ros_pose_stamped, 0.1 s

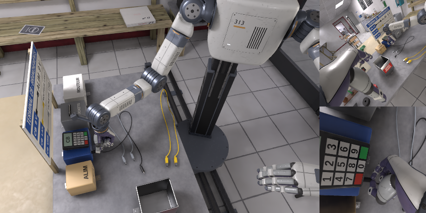R 523 -512 850, 65 4 -76, -76 -1 -65, 0, tips 15 36 106, 20 50 107, 7 45 63, -10 42 56, -22 41 51. L 650 95 1180, -11 -33 -94, -2 94 -33, 96, tips 15 12 123, 21 -106 124, 4 -106 125, -13 -107 122, -28 -104 102. Base. Camera 956 -215 1774, -63 -7 -77, -18 98 6
right_pose: {position: {x: 0.5227, y: -0.5123, z: 0.8501}, orientation: {x: -0.670, y: 0.656, z: -0.235, w: 0.257}}
right_gripper: {position: 0.0000}
right_thumb: {thumb_x: 0.0152, thumb_y: 0.0361, thumb_z: 0.1062}
right_index: {index_x: 0.0195, index_y: 0.0498, index_z: 0.1071}
right_middle: {middle_x: 0.0066, middle_y: 0.0445, middle_z: 0.0628}
right_ring: {ring_x: -0.0098, ring_y: 0.0423, ring_z: 0.0559}
right_little: {little_x: -0.0219, little_y: 0.0414, little_z: 0.0510}
left_pose: {position: {x: 0.6504, y: 0.0955, z: 1.1795}, orientation: {x: 0.002, y: -0.984, z: 0.168, w: 0.058}}
left_gripper: {position: 0.0960}
left_thumb: {thumb_x: 0.0151, thumb_y: 0.0120, thumb_z: 0.1231}
left_index: {index_x: 0.0211, index_y: -0.1057, index_z: 0.1242}
left_middle: {middle_x: 0.0040, middle_y: -0.1062, middle_z: 0.1253}
left_ring: {ring_x: -0.0125, ring_y: -0.1069, ring_z: 0.1216}
left_little: {little_x: -0.0281, little_y: -0.1044, little_z: 0.1022}
base: {forward: 0.0000, left: 0.0000, turn_left: 0.000}

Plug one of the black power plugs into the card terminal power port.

right_pose: {position: {x: 0.5258, y: -0.5198, z: 0.8511}, orientation: {x: -0.669, y: 0.656, z: -0.238, w: 0.257}}
right_gripper: {position: 0.0006}
right_thumb: {thumb_x: 0.0204, thumb_y: 0.0554, thumb_z: 0.0942}
right_index: {index_x: 0.0238, index_y: 0.0327, index_z: 0.0944}
right_middle: {middle_x: 0.0065, middle_y: 0.0445, middle_z: 0.0627}
right_ring: {ring_x: -0.0099, ring_y: 0.0424, ring_z: 0.0558}
right_little: {little_x: -0.0211, little_y: 0.0406, little_z: 0.0516}
left_pose: {position: {x: 0.6516, y: 0.0926, z: 1.1791}, orientation: {x: 0.002, y: -0.984, z: 0.167, w: 0.059}}
base: {forward: 0.0001, left: 0.0000, turn_left: 0.000}
